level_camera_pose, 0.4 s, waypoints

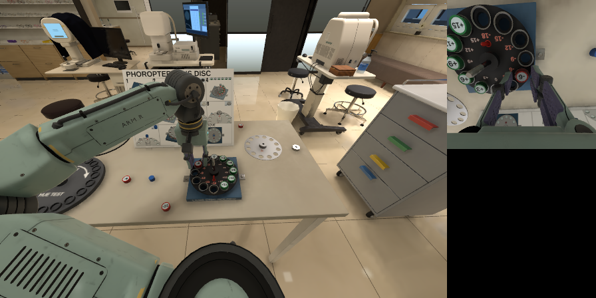R -87 379 339, 0 100 0, -100 0 2, 35. Base. Camera 435, 0 69 72, 100 0 0
R478595335500600500400500502035 B500500500

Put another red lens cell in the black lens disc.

R476590335
